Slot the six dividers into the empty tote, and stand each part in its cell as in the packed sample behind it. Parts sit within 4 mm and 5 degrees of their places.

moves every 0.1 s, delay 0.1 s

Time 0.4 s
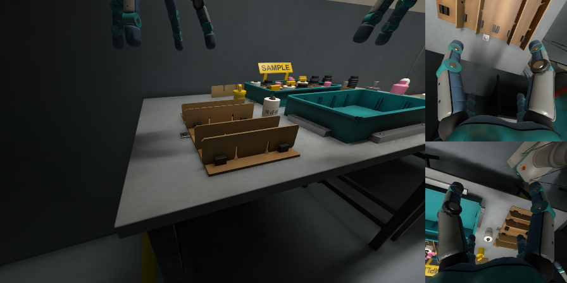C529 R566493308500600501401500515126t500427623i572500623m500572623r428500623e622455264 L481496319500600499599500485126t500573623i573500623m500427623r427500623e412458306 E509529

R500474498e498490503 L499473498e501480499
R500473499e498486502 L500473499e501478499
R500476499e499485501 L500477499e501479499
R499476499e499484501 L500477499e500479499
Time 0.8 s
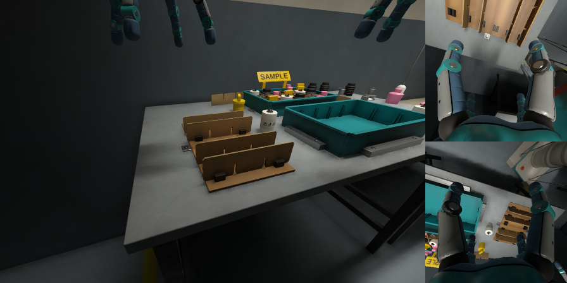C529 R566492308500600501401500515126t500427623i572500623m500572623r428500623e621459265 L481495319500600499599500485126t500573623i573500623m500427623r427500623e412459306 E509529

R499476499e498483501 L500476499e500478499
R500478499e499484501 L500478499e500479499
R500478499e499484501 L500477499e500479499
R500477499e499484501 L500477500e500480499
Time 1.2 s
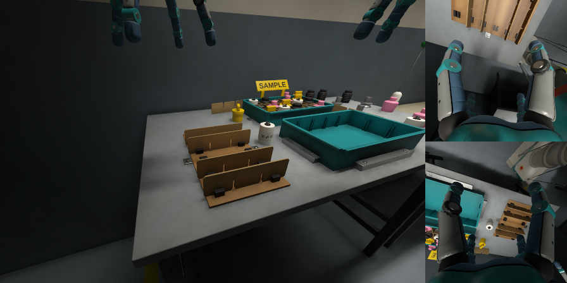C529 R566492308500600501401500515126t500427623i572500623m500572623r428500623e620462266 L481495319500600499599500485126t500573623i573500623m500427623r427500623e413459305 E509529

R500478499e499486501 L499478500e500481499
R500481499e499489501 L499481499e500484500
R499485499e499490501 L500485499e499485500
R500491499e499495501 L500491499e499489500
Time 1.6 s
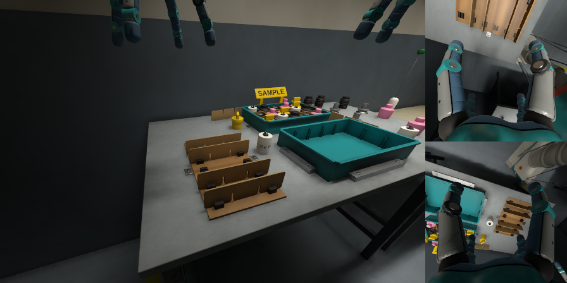C529 R566493308500600501401500515126t500427623i572500623m500572623r428500623e620465266 L481496320500600499599500485126t500573623i573500623m500427623r427500623e413460305 E509529

Re500501501 Le500496500
hold
R499498499
hold
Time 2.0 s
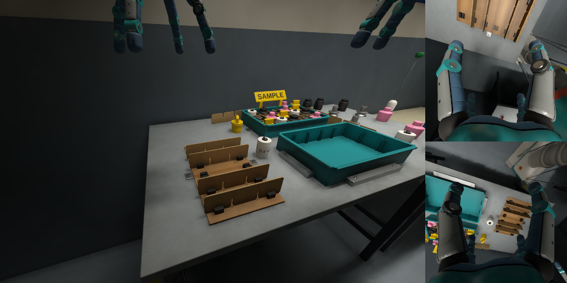C529 R566494308500600501401500515126t500427623i572500623m500572623r428500623e620467266 L481497320500600499599500485126t500573623i573500623m500427623r427500623e412461305 E509529

hold
E492502
L500498499 E468506
E435513
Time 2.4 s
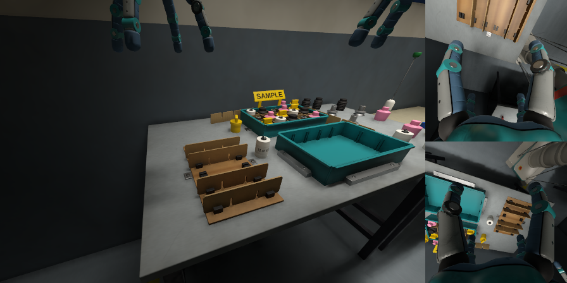C529 R563494310500600501401500512126t500427623i572500623m500572623r428500623e618467271 L477497319500600499599500489126t500573623i573500623m500427623r427500623e410461302 E507529

E404519
E386523
E387523
E406519
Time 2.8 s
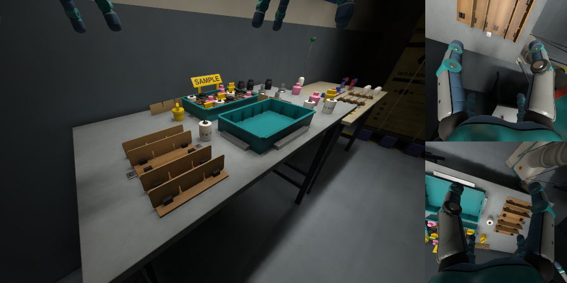C534 R522492330500600501405500469126t500427623i572500623m500572623r428500623e589465317 L441495301500600499595500532126t500573623i573500623m500427623r427500623e387459257 E482534

E439512
hold
hold
hold
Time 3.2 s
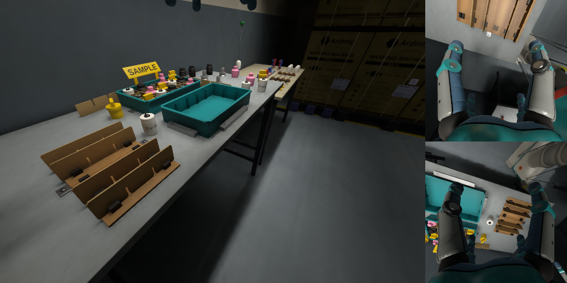C536 R500491332499600500414500450126t500427623i572500623m500572623r428500623e568464334 L427494287500600499586500551126t500573623i573500623m500427623r427500623e383458233 E470537

hold
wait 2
R511505502t500503500i497500500m500497500r503500500e515495499 L492501490500501500500t500497500i496500500m500504500r504500500e492493487
R523513504t500512500i489500500m500489500r511500500e531489496 L481505479500504500500t500488500i488500500m500512500r512500500e483494474
R537521506i489500500m500488500r512500500e545493493 L469509467500510500500t500488500i488500500m500512500r512500500e476502461
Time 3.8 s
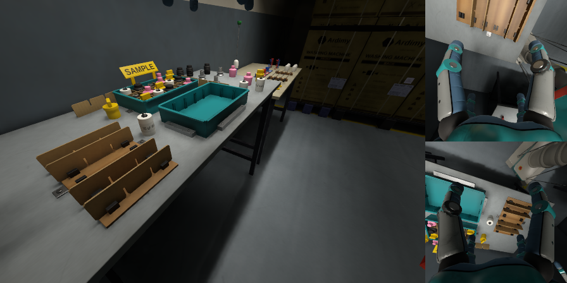C536 R502492333500600500414500449126t500428623i572500623m500572623r428500623e570463334 L425494286500600499586500551126t500572623i572500623m500428623r428500623e382457230 E470537

R546527508t500510499i490500499m500490499r510500499e552502489 L461512458500516500500t500490500i489500500m500511500r511500500
R552532510t500507499i490500499m500490499r510500499 L456513454500520500500t500494500i489500500m500511500r511500500
R552533510t500505500i489500500m500489500r511500500 L454514453500523500500t500495500i489500500m500511500r511500500
R547531508t500505500i488500500m500488500r512500500 L454514452500524500500t500495500i489500500m500511500r511500500
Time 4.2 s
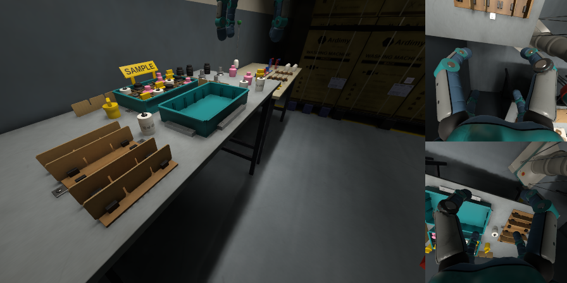C536 R523506337499600500414500449099t500443623i556500623m500555623r445500623e597463327 L407500267500600500596500527099t500557624i555500624m500445624r445500624e369459203 E470537

R540528507t500506500i488500500m500488500r512500500 L454514452500524501500t500494500i489500500m500511500r511500500
R529522505t500507500i488500500m500488500r512500500 L453514452500523501500t500493500i489500500m500511500r511500500e500490433
R520518504t500508500i488500500m500488500r512500500e515506491 L453515453500523500500t500492500i488500500m500511500r512500500e506489434
R511511502t500509500i495500500m500495500r505500500 L454515452500524500500t500491500i488500500m500512500r512500500
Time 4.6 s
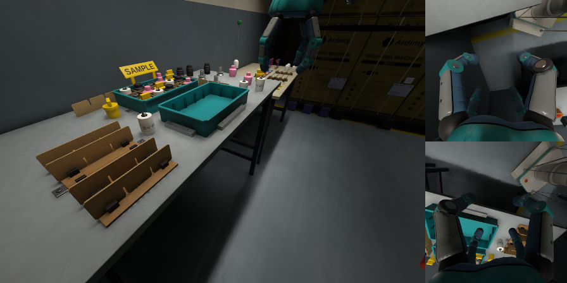C536 R538518340499600500414500449078t500451623i542500623m500541623r459500623e608465321 L387507246500600500600500493078t500550624i542500624m500458624r458500624e368457173 E470537

R505506500t500509500i495500500m500495500r505500500 L453515452500524500500t500491500i493500500m500511500r507500500
R501501500t500511500 L454515453500524501500t500489500i494500500m500506500r506500500
Rt500507499i486500497m500486497r514500497 L456517455500523501500t500488500i496500500m500504500r504500500
Rt500502500i498500500m500499500r501500500 L460516460500520501500t500496499i492500498m500508498r508500498
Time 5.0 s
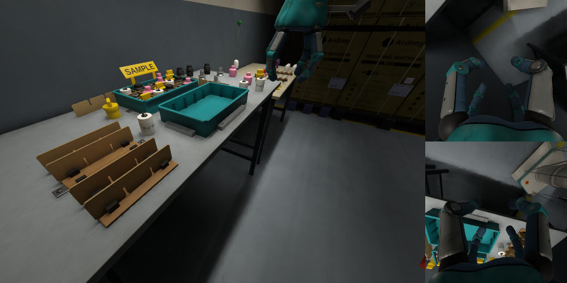C536 R540520341499600500414500449059t500463623i536500623m500535623r465500623e609466320 L367514226500600500591500459055t500537624i532500624m500469624r468500624e377449153 E470537

Rt500507499i492500498m500492498r508500498 L466515466500516500500t500487496i478500492m500521492r522500492
Rt500501500i505500501m500505501r495500501 L475513474499510500500t500496499i496500499m500504499r504500499
L484511482t500489497i490500496m500509496r510500496
Rt500498501 L491508490500502501500t500502502i511500504m500488504r489500504
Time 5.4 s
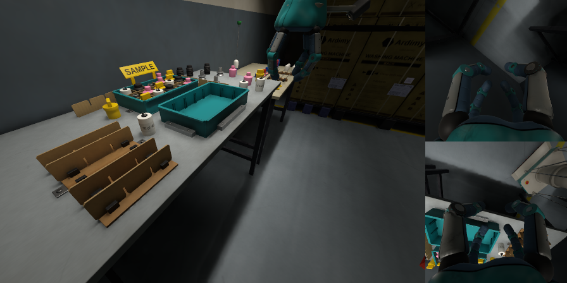C536 R540520341500600501414500449051t500467622i531500622m500531622r469500622e609466320 L354521213500600500582500442033t500527622i520500620m500481620r480500620e380445149 E470537

L497504496i510500503r490500503
L500501499500500500500t500505502m500490503
hold
hold
